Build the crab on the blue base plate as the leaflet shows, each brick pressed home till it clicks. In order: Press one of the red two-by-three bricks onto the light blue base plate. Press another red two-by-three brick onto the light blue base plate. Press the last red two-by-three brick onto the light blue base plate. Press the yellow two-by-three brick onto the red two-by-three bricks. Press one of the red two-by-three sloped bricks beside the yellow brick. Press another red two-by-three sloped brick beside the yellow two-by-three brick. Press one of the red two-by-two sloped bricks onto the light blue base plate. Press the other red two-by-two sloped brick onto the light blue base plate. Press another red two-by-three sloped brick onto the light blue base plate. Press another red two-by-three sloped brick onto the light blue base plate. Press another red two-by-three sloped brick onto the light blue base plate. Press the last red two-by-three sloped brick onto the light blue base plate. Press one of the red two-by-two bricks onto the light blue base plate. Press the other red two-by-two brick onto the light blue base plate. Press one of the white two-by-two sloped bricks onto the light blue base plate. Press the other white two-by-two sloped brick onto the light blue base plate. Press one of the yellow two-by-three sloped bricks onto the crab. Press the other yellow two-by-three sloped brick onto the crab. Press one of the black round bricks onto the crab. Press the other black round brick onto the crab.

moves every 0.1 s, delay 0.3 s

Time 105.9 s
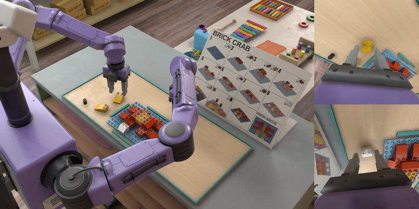C543 R519743492500600500438500421046e510687408 L458739519500600499596500471046e379658531

hold
hold
R500500499501500500460
R500500500501500500460
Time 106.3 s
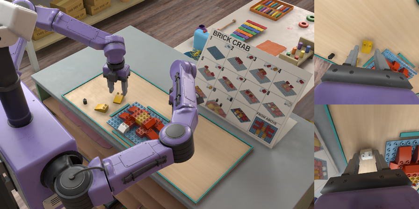C543 R519746492500600500438500421046e510688408 L458739519500600499596500471046e379658531

R500500500500500500460
R499500500500500500490
R499500500500500500490
R499500500500500500490
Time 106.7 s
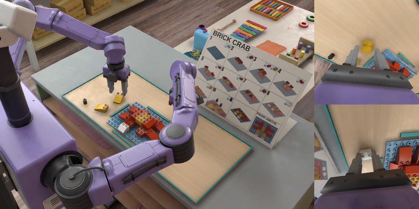C543 R519746492500600500438500421031e511688408 L458739519500600499596500471046e379658531

hold
hold
hold
hold
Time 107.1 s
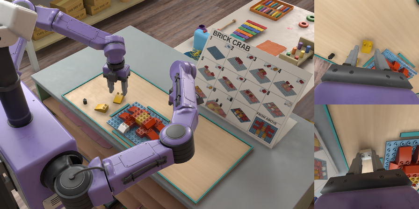C543 R519746492500600500438500421030e511688408 L458739519500600499596500471046e379658531

R499492499500499500500
R497483498500497500500
R489466492500489500500e502485492
R479455485500479500500e505484483
R463456474500463500500
R449464464500449500500
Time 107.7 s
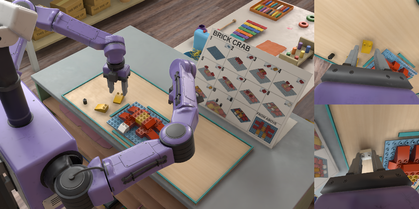C543 R519744492500600500439500420030e510687408 L458739519500600499596500471046e379658531

R438479456499438500500e512499467
R432490452499432500500e512508468
R431498451499430500500e510513474
R433503453499433500500e508516480
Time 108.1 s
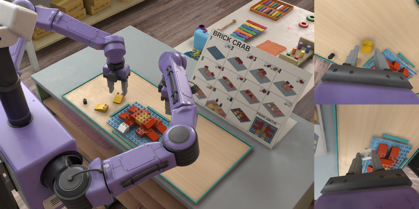C543 R507731484500600501474501403030e513682401 L458739519500600499596500471046e379658531

R443512460499443501500
R455522468499455501500
R472525480499471501500
R484523489499483501500
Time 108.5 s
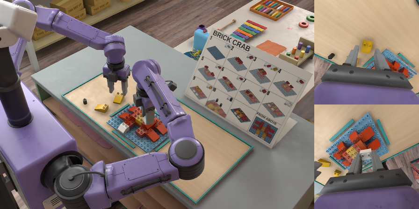C543 R486730470501600501546500411030e516685392 L458739519500600499596500471046e379658531

R493515495
hold
hold
hold
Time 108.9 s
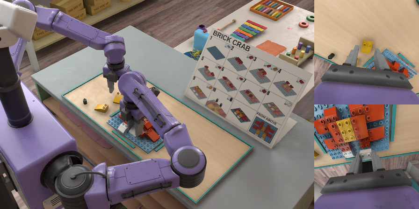C543 R477737463500600500572500431030e517691390 L458739519500600499596500471046e379658531

hold
R501507500 L500506500
R501514501 L500511500500502500500
R501517501 L500516500
R501514502 L500517500
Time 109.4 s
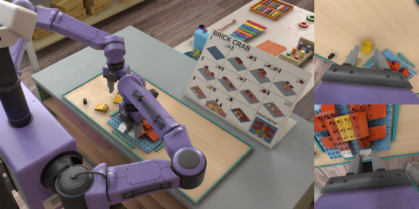C543 R476738463500600500573500431030e517692390 L458739519500600499596500471046e379658531

R501510501e500510499 L500515500
R500507501 L500512500
R500508500 L500508500
R500509500 L500505500501500499460
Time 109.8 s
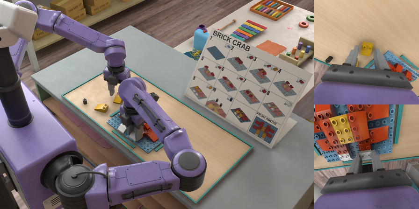C543 R477743463500600500573500431030e517695390 L458744519500600499595500469046e380660532

R500510500 L500502500501500499460
R500511500 L500501500500500500469
R500506500500500500500
R500502500
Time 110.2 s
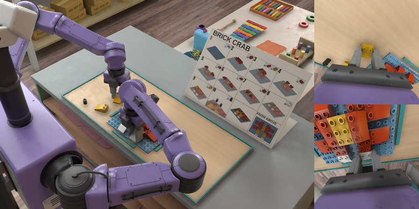C543 R477745463500600500573500431030e517697390 L458746519500600500595500469031e381661532

R500501500 L501501501500500500500
hold
hold
hold
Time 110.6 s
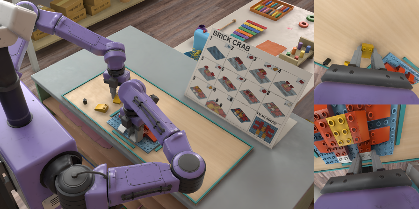C543 R477745463500600500573500431030e517697390 L457746519500600500595500469030e381661532

R500501500500500500510
R500501500500500500508
R500500500
R500498500
R500496500
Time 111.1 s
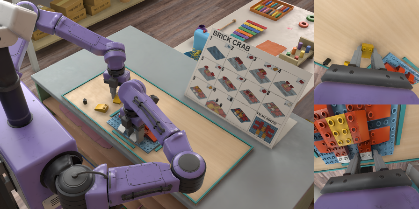C543 R477745463500600500573500431040e517697390 L458746519500600500595500469030e381661532

R500490500
R501482500 L501499500
R504467497e500481497 L502493497500501500500
R509453493e501474490 L503484491500503500500
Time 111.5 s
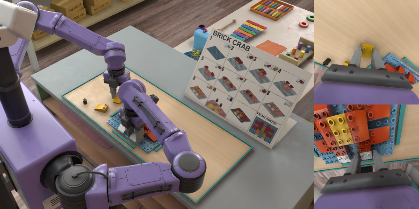C543 R477744463500600500573500431038e517697390 L458746519500600500595500469030e381661532

R518443483e501469479 L507469478500507500500
R529441472e502469464 L511458465500511500500
R541452461e502478449 L515460451500515500500
R550466453500500500522e501491439 L519471441500518500500
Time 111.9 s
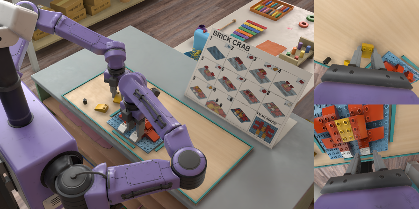C543 R478734462500600500573500431038e517692389 L458744518500600500595500467030e381660532

R556482448 L520485435500520500500
R557492447 L521494434500521500500
R553498450 L519498439500520500500
R547500456 L517500446499517500500
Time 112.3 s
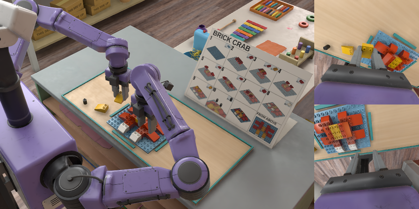C543 R490719451500600501573501431053e518684376 L463732503500600500588500453030e384655527

R535501467 L512504460499513500500
R523501478 L508507474499508500500
R512501489 L504507487
L502505495
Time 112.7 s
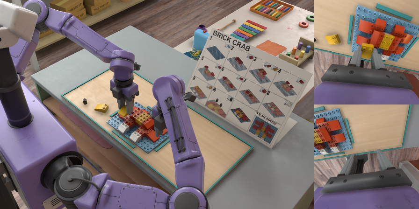C543 R506718435500600501573501431060e515686356 L468731484500600501576501436030e395653521

L501502499500501499500
hold
hold
R500500500
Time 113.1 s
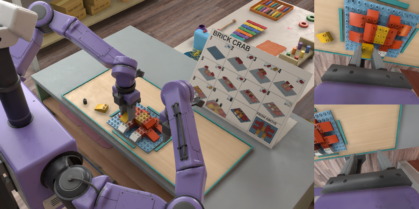C543 R511718431500600500573500431060e513687350 L470733479500600500573500432030e400653518

L500503500
L500509501500501500500
L500514501
L500514502
L500512502
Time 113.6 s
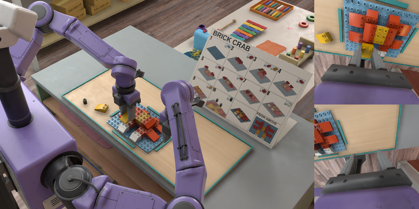C543 R511718431500600500573500431060e513687350 L470734479500600500573500431030e400653518

L500508501
L500508500
L500510500
L500512500
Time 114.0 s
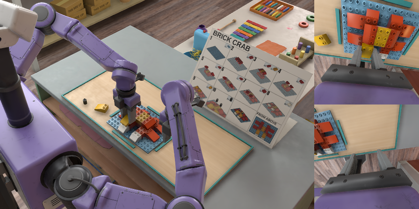C543 R511718431500600500573500431060e513687350 L470738479500600500572500430030e401655519

L500515500
L500513500
L500505500
L500501500
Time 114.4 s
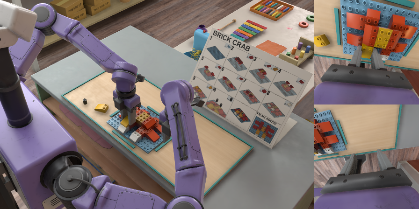C543 R511718431500600500573500431060e513687350 L470739480501600500572500431030e402656519

hold
hold
hold
L500501500500501500510
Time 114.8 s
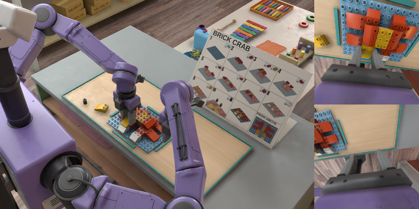C543 R511718431500600500573500431060e513687350 L470740480500600500572500431030e402656519

L500501500500501500508
L500500500
hold
hold
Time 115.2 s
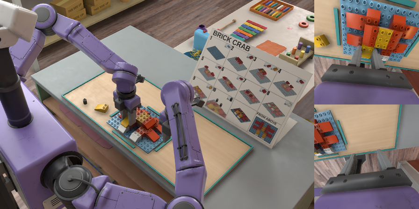C543 R511718431500600500573500431060e513687350 L470740480500600500572500431040e402656519

L500498500
L500497500
L499490500
L498484502500502500500
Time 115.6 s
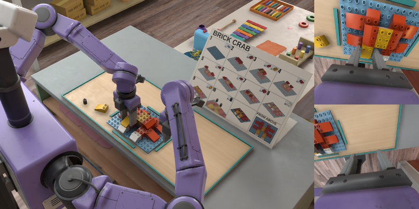C543 R511718431500600500573500431060e513687350 L470740480500600500572500430038e402656519

L492481507500510500500
L483482514500520500500
L471488524500534500500
L460494534500546500500
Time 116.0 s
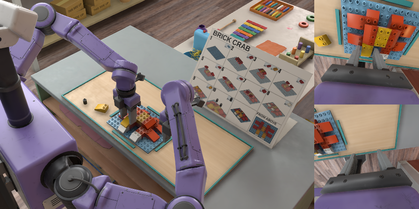C543 R511718431500600500573500431060e513687350 L470737480500600500571500430038e401655519

L452498541500556500500
L448501544500561500508
L451507541500559501500
L456513536500553501500
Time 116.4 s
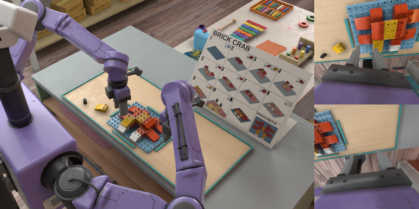C543 R511718431500600500573500431060e513687350 L461733487500600500541500409038e392654524

L467518527500540501500
L478518518501527500500
L488513510501514500500
hold
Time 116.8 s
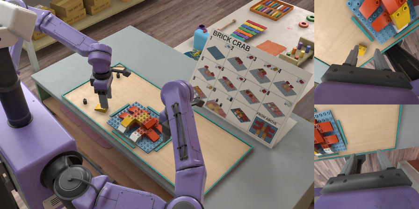C543 R511718431500600500573500431060e513687350 L447735500500600499481500402046e373657531

L498502501500502501500
L500501500
hold
hold
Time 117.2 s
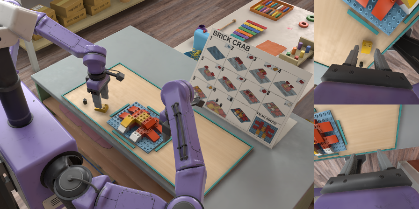C543 R511718431500600500573500431060e513687350 L442739504501600500464500407046e367660533

L500505500
L499510500500499500500e503500500
L499516500
L499517500
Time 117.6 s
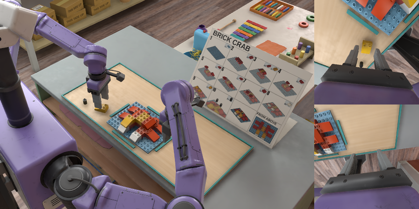C543 R511718431500600500573500431060e513687350 L442739504500600500463500407046e368660533

L500515500
L500512500
L500508500
L500505500
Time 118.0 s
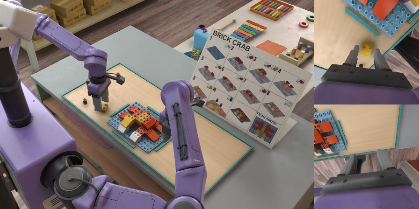C543 R511718431500600500573500431060e513687350 L442744504500600500464500407046e369660533

hold
hold
hold
L500500500500500500460
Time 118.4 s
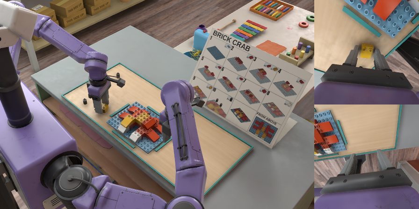C543 R511718431500600500573500431060e513687350 L442746504500600500464500407046e370661534

L500500500500500500460
L500500500500500500460
L500500500500500500490
L500500500500500500490
L500500500500500500490
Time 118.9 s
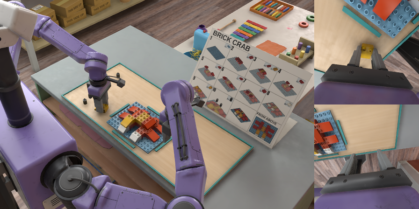C543 R511718431500600500573500431060e513687350 L442747504500600500464500407031e370662534

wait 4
L501492499500499500500
L502483498500498500500
L509467492500492500500
L517458484500485500500
L531461472500474500500
L542471462500464500500
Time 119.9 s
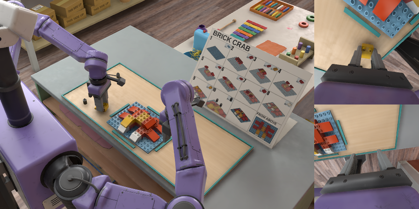C543 R511718431500600500573500431060e513687350 L443744504500600500465500406030e370661534

L551485454500457500500
L557493450500452500500
L559498447500450499500
L559500447500450499500
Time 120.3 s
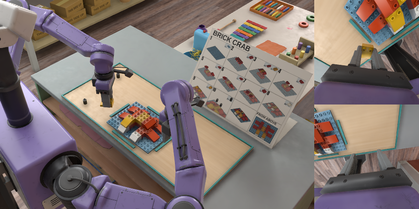C543 R511718431500600500573500431060e513687350 L452732495500600500493500400030e376655530

L554501451500454499500
L547502457500460499500
L535505469500470499500
L523507479500480499500
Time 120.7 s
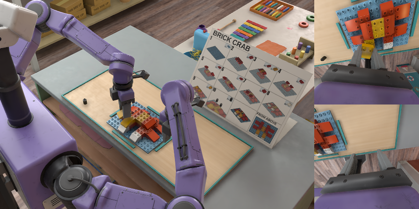C543 R511718431500600500573500431060e513687350 L470731479499600501544501410030e397653520

L513507490499489499500
hold
L502502499500498499500
hold
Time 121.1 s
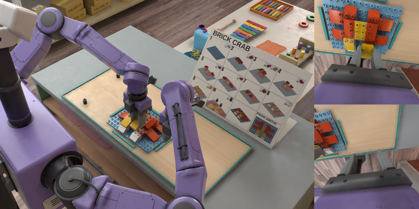C543 R511718431500600500573500431060e513687350 L480733469499600501571501429030e411655510

hold
hold
L500507501
L501513501500501500500
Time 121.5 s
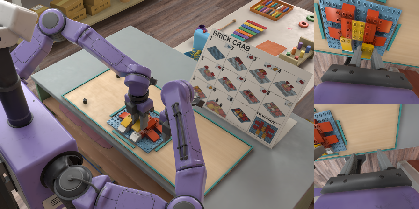C543 R511718431500600500573500431060e513687350 L481733468500600500573500431030e412655510

L501516501e504505500
L501514501e504504499
L501510501e502502499
L500508501
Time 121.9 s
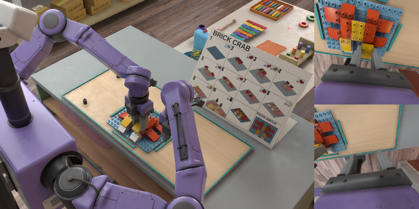C543 R511718431500600500573500431060e513687350 L481736468500600500572500431030e412656510

L500509500
L500511500
L500513500
L500515500
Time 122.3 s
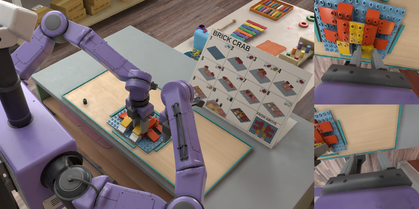C543 R511718431500600500573500431060e513687350 L482739469500600500572500431030e413657509

L500508500
L500502500
L500500500
hold
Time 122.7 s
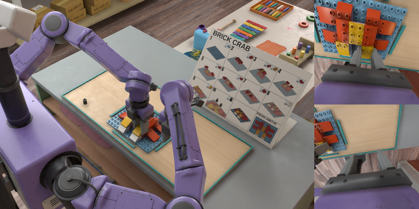C543 R510718431500600500573500431060e513687350 L482740469500600500572500431030e414658510

hold
hold
L500500500500500500510
L500500500500500500508
hold
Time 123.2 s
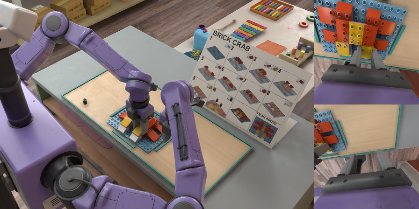C543 R511718431500600500573500431060e513687350 L482740469500600500572500431030e414658510

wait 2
L500498500
L500496500
L500490500
L499484501
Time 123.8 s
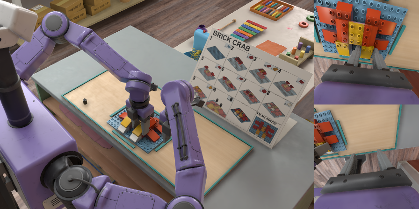C543 R511718431500600500573500431060e513687350 L482740469500600500572500431038e414658510

L498480505500502500500
L496481511500504500500
L491487525500510500500
L486493541500516500500
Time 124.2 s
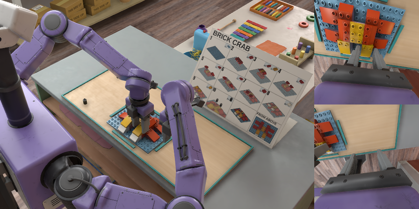C543 R511718431500600500573500431060e513687350 L482737469500600500572500431038e413657510

L480498559500522500500
L476500571500527500492
L474500578500530500500
L473500581500531501500
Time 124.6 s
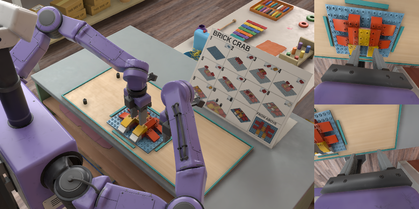C543 R511718431500600500573500431060e513687350 L479733477500600500564500423038e408655513

L472500581501532501500
L472500582501532500500
L472500582501532500500
L472500582500532500500
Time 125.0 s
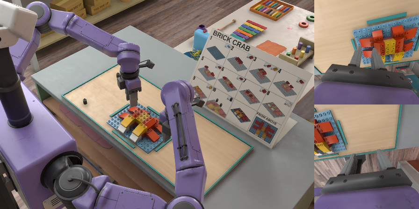C543 R511718431500600500573500431060e513687350 L472733501500600499537499407030e395657524

L472500582500532501500
L473501580501531501500
L475507574501529500500
L478513565501525500500
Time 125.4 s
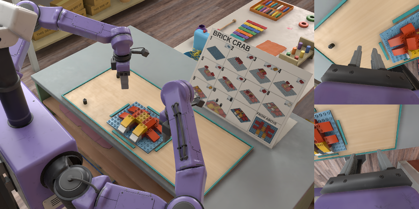C543 R511718431500600500573500431060e513687350 L463733526500600499503499400030e383659531

L484517549501519500500
L489518533501512500500
L495513517501507500500
hold
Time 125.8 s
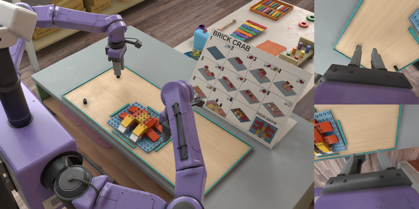C543 R511718431500600500573500431060e513687350 L456735549500600500473500404030e375663534

L499502502500501500500
hold
hold
hold
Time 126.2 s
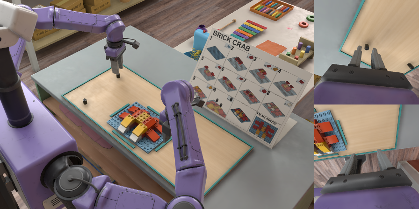C543 R511718431500600500573500431060e513687350 L454739555500600500464500407030e374666536

L500505500
L500510499
L500516499
L500517499e503503501
L500515500
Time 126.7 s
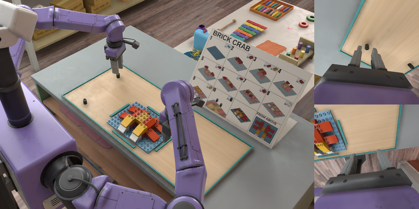C543 R511718431500600500573500431060e513687350 L454739556500600500465500406030e374666536

L500512500
L500508500
L500505500
hold
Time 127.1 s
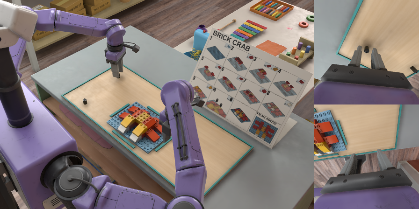C543 R511718431500600500573500431060e513687350 L454744555500600500465500406030e375668536

hold
hold
L500500500500500500470
hold
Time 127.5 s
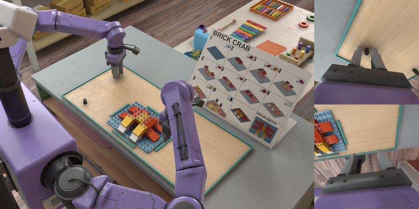C543 R511718431500600500573500431060e513687350 L454746555500600500465500406030e376668536

hold
hold
hold
hold
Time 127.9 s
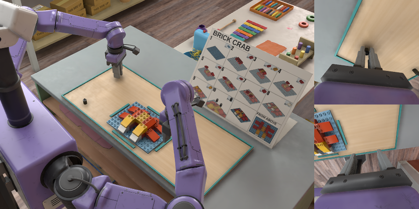C543 R511718431500600500573500431060e513687350 L454747555500600500465500406014e376668536

L500492499
L501483496500502500500
L504467486500508500500
L508458473500516500500
L515461454500528500500
L520472438500539501500
L524485425500547501500
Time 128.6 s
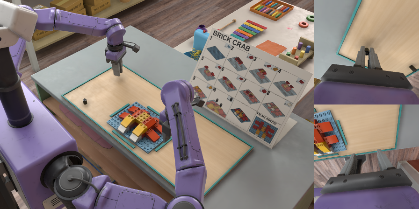C543 R511718431500600500573500431060e513687350 L455741554500600500461500408014e375667536

L527494418500551501500
L528498414500553500500
L528500413499554500500
L528500412499554500500
